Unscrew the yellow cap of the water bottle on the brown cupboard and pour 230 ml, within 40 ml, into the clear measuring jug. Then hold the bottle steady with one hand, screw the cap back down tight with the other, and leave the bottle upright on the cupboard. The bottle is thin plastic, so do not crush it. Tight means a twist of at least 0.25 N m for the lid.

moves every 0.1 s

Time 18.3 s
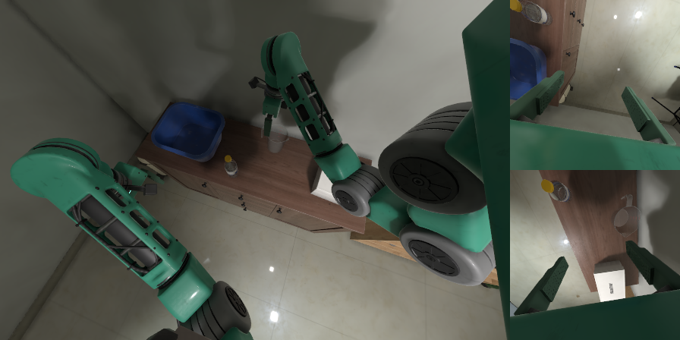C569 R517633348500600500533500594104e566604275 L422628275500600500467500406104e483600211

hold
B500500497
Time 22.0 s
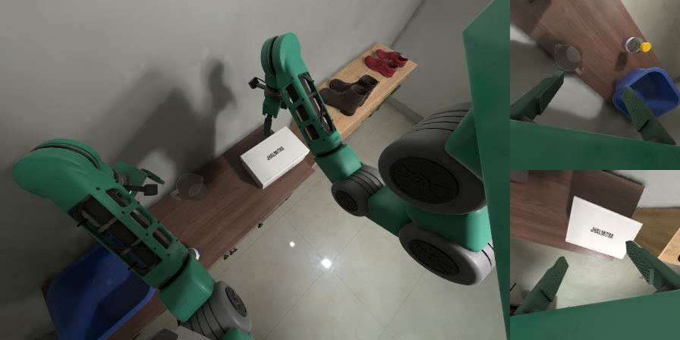C569 R516633353500600500532500595104e566602281 L422627279500600500468500405104e483598216

R500528500e500527499 L500528500e501525499
R500526500e500525499 L500526500e501524499
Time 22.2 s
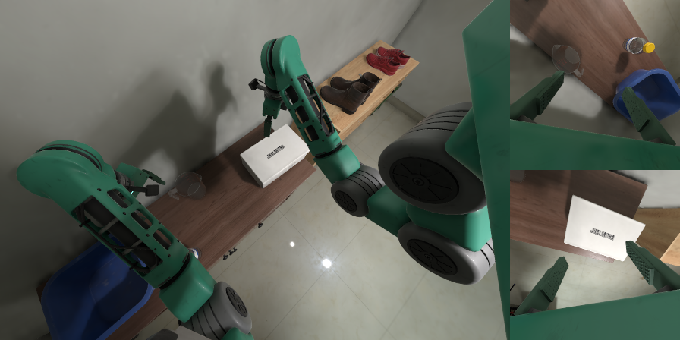C569 R518636350500600500534500594104e568605276 L424631277500600500466500406104e484601212

R500523500e500523500 L500523500e500523500
R500523500e500522500 L500522500e500523500
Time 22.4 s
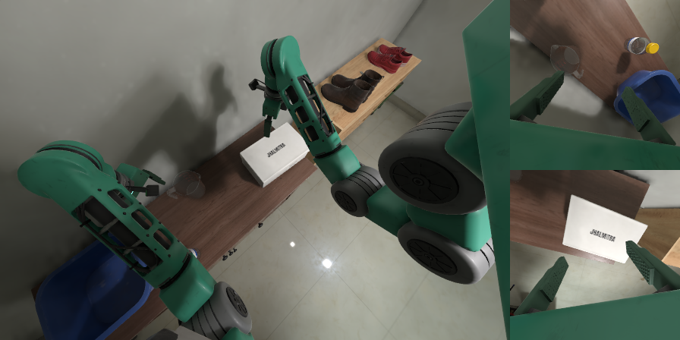C569 R518639350500600500532500595104e569608277 L425634275500600500468500405104e486604212

R500522500e500523500 L500522500e500523500
R500523500e500523500 L500522500e500523500
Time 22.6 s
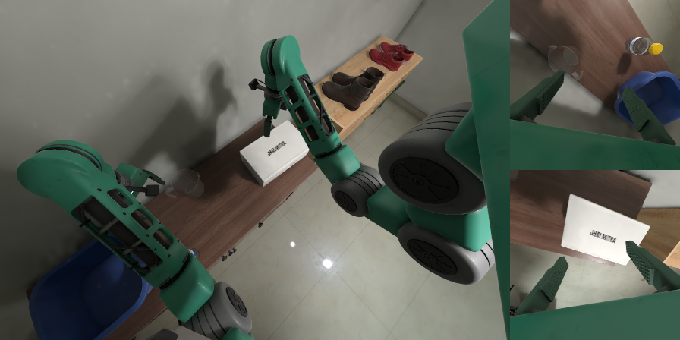C568 R516637350500600500532500595104e566605277 L422631276500600500468500405104e483602212

R500522500e500522500 L500522500e500522500
R500522500e500522500 L500522500e500522500
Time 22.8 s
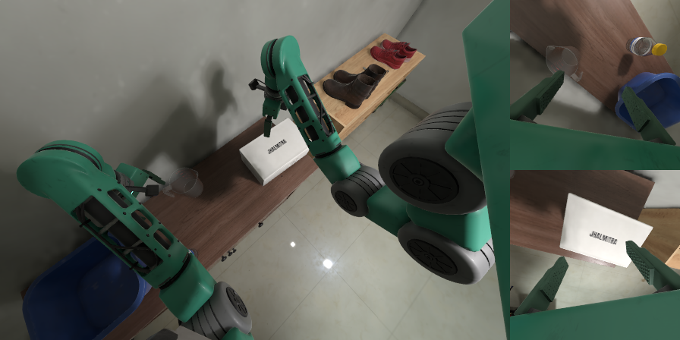C569 R518638352500600500533500594104e568607278 L424632278500600500467500406104e485603214

R500518500e500519500 L500518500e499521501
R500511500e500514500 L500511500e499516501
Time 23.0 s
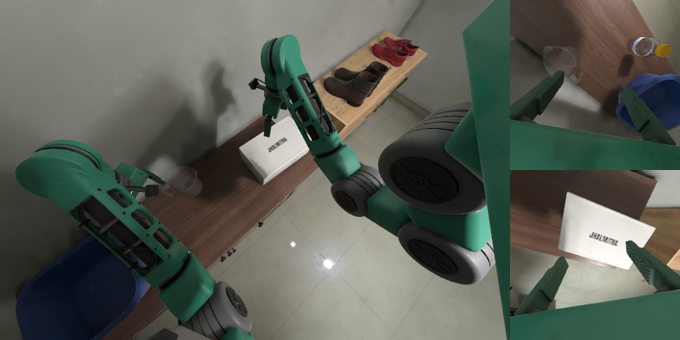C568 R519633353500600500532500595104e569603281 L426628278500600500468500405104e487599215

hold
R500500500
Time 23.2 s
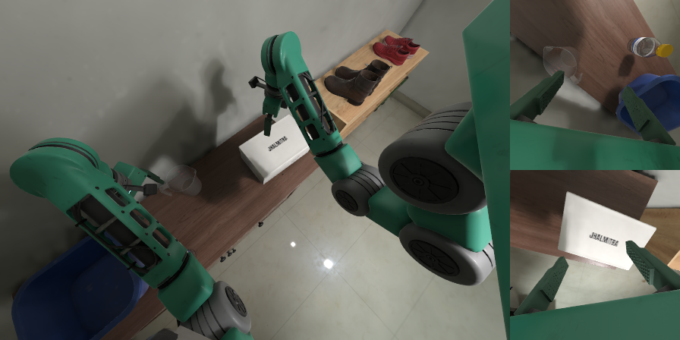C569 R516631351500600500532500595104e566602278 L423626276500600500468500405104e483599213

hold
hold
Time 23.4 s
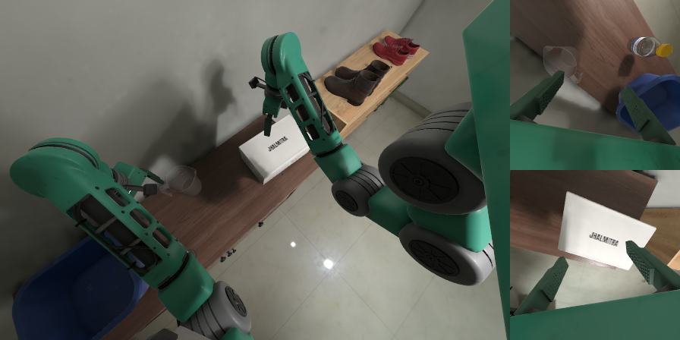C569 R516632350500600500532500595104e566602278 L423626276500600500468500405104e483599213

hold
L501504499498502501500
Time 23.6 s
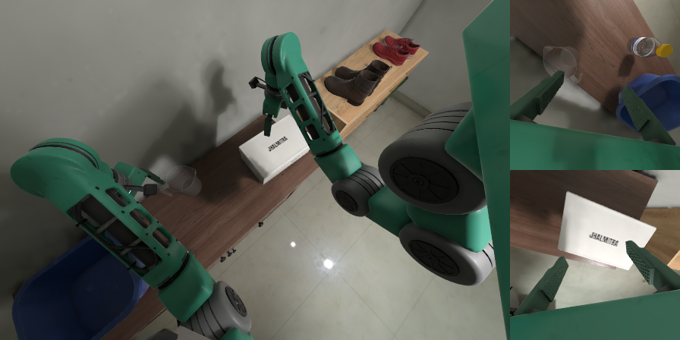C569 R516632350500600500532500595104e566602278 L423626276500600500468500405104e483599213

L502508498496504502500
L505516495492509503500
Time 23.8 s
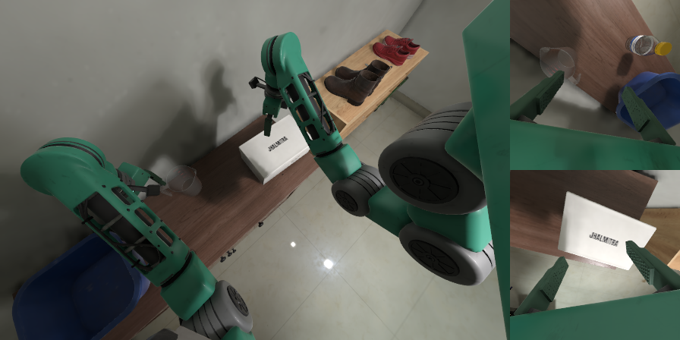C569 R516632350500600500532500595104e566602278 L423627276499600498466497406104e484599213

L508522492489513504500
L511530489485517505500
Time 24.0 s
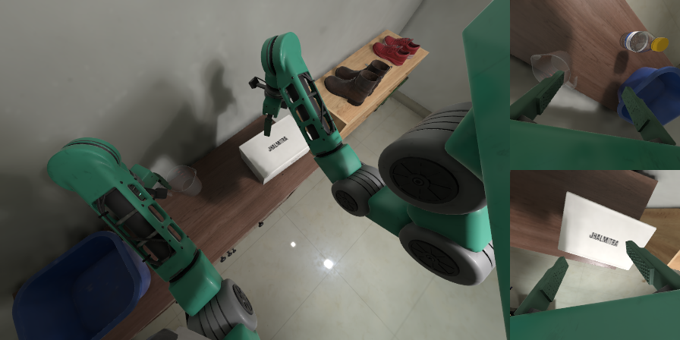C569 R516632350500600500532500595104e566602278 L424631274496599491458490410104e486601213

L513535487481521507500
L514536485479523508500
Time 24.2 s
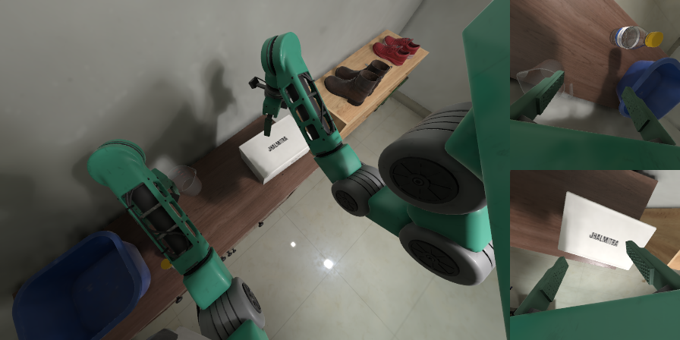C569 R516632350500600500532500595104e566602278 L427638272490597480447477418104e490604214

R500500499 L515534483478524507500
R497500496 L515531480478525507500
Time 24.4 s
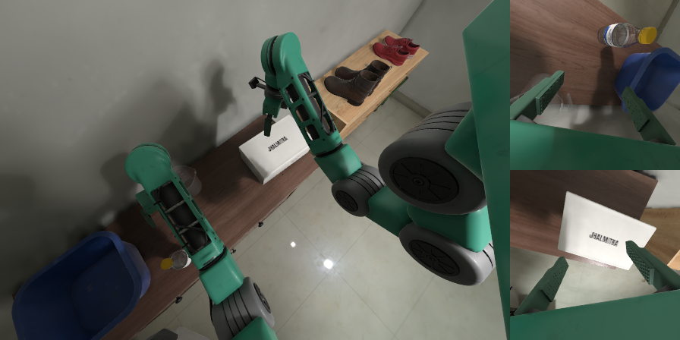C569 R516632350500600500532500595104e566602278 L429645268480593468436463432104e495608213

R494500492 L516529479478525506500
R489501484500499500500e502505497 L517527478478525506500
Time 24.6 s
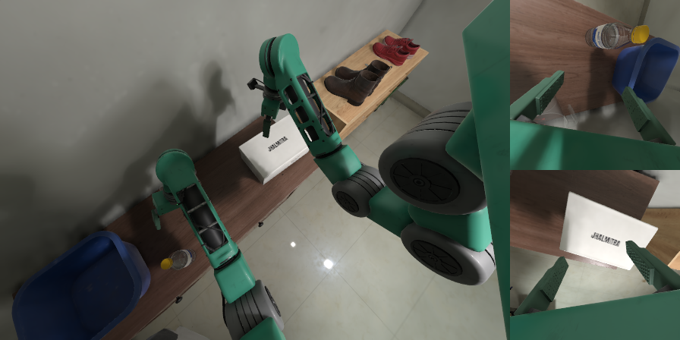C569 R515632348500600500532500595104e567602277 L433652263468584457426449456104e501613211

R483501476500498500500e503506495 L518525477478525506500
R476500467500497500500 L519523476478525505500
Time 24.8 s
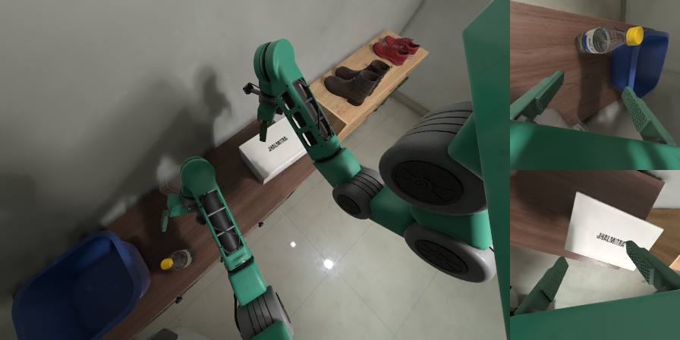C569 R511632343500600500531500595104e567604276 L437657259457576452422441477104e506618207

R471500460500497500500 L519520475478524505500
R468500456500497500500 L519518475477524504500
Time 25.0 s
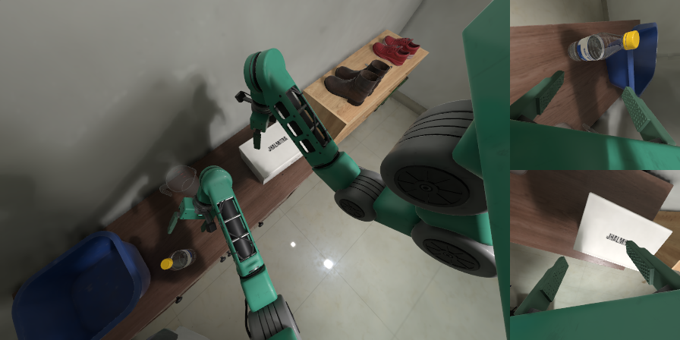C569 R507632337500600501529499596104e568604275 L440660255449569449422438494104e512623202

R467500455499497501500 L520517474477525504500
R468500455499496501500 L519516475477524504500
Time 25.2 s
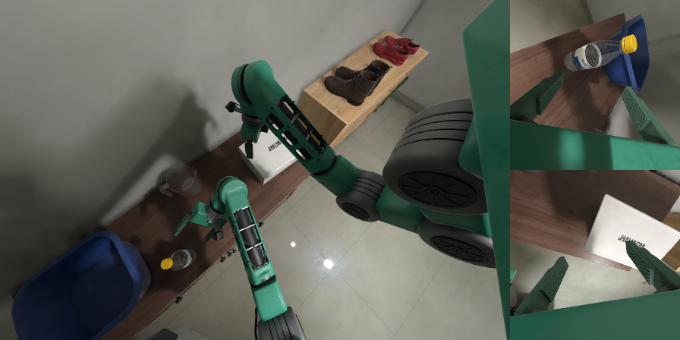C569 R499632326500600500527500596104e569605275 L445664249436558449426437523104e518627194

R467499455499496500500 L519515476477524504500
R466499454500496500500 L519513477477524504500
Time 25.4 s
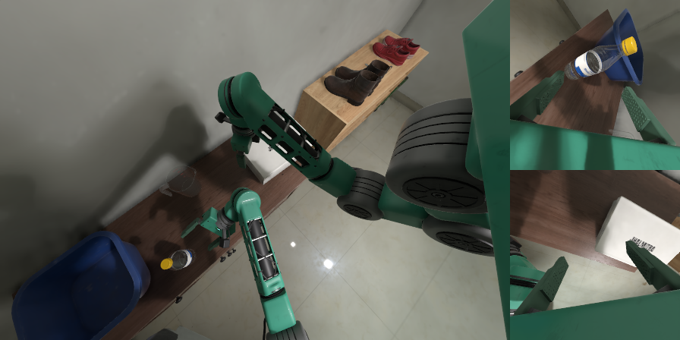C569 R492631317501600500524499597104e569605275 L449667244426548452433441545104e522630186

R466499454500497501500 L518511478477524503500
R467500454499497501500 L518510478476524503500
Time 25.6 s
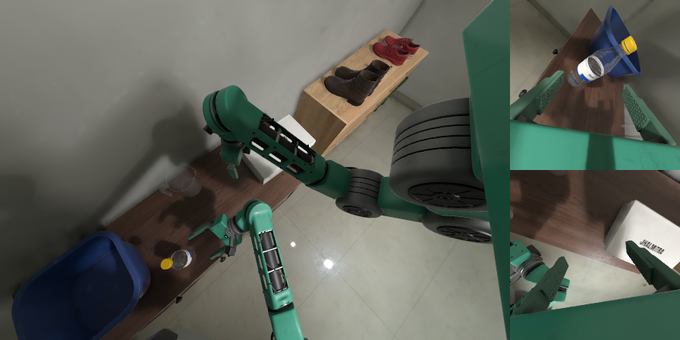C569 R487631310500600501522499597104e568605276 L452668241420541457440446559104e526633177

R467500455499497500500 L517508479476524503500
R467500454499496500500 L514508480476523503500
